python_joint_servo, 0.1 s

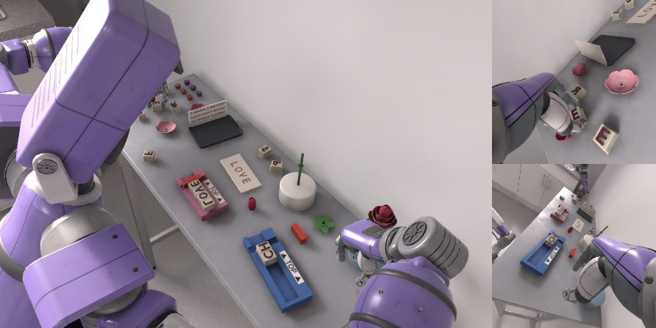R joints 116 74 -74 95 122 -83 -58, 459 -306 1012, -1 0 -100, 16 99 0, 24, tips 15 20 124, 15 75 125, 6 43 74, -10 40 66. L joints 94 96 -75 99 106 -44 -26, 450 468 905, 0 0 -100, -93 36 0, 14, tips 15 -27 125, 15 -68 126, 6 -43 75, -10 -40 66. Torso joints 385. Base. Camera 48 -531 1718, 42 56 -72, 81 -59 1
right.servo_j([2.019, 1.297, -1.292, 1.664, 2.131, -1.451, -1.020])
right.gripper.move(0.024)
right.move_thumb(0.015, 0.020, 0.124)
right.move_index(0.015, 0.075, 0.125)
right.move_middle(0.006, 0.043, 0.074)
right.move_ring(-0.010, 0.040, 0.066)
left.servo_j([1.637, 1.675, -1.309, 1.724, 1.858, -0.770, -0.446])
left.gripper.move(0.014)
left.move_thumb(0.015, -0.027, 0.125)
left.move_index(0.015, -0.068, 0.126)
left.move_middle(0.006, -0.043, 0.075)
left.move_ring(-0.010, -0.040, 0.066)
torso.move(0.385)
base.move(0.000, 0.000, 0.000)

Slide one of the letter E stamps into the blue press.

right.move_index(0.014, 0.074, 0.125)
left.servo_j([1.633, 1.674, -1.312, 1.724, 1.858, -0.763, -0.446])
left.gripper.move(0.000)
left.move_thumb(0.015, -0.030, 0.125)
left.move_index(0.015, -0.064, 0.126)
left.move_middle(0.006, -0.043, 0.074)
